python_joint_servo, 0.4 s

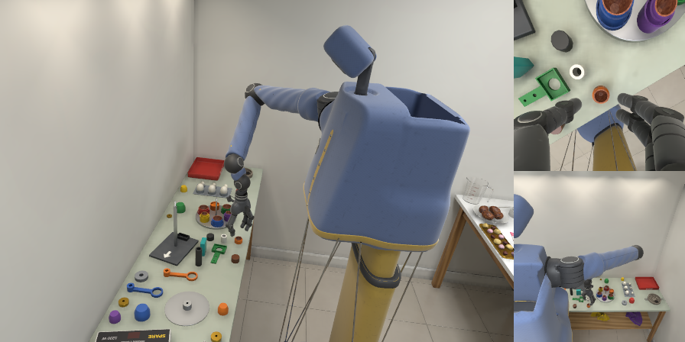R joints 78 58 -125 128 -55 -32 -76, 420 -327 861, 0 0 -100, -67 -74 0, 59, tips 0 -42 177, 15 40 178, -15 40 178. Torso joints 922. Base. Camera 407 1218 1979, -3 -89 -46, -100 -1 8
arm.servo_j([1.354, 1.018, -2.181, 2.231, -0.960, -0.556, -1.333])
arm.gripper.move(0.059)
arm.move_thumb(0.000, -0.042, 0.177)
arm.move_index(0.015, 0.040, 0.178)
arm.move_middle(-0.015, 0.040, 0.178)
torso.move(0.922)
base.move(0.000, 0.000, 0.000)

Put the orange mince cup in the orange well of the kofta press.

arm.servo_j([1.320, 1.013, -2.181, 2.201, -0.927, -0.568, -1.365])
arm.gripper.move(0.053)
arm.move_thumb(0.000, -0.038, 0.177)
arm.move_index(0.015, 0.037, 0.178)
arm.move_middle(-0.015, 0.036, 0.178)
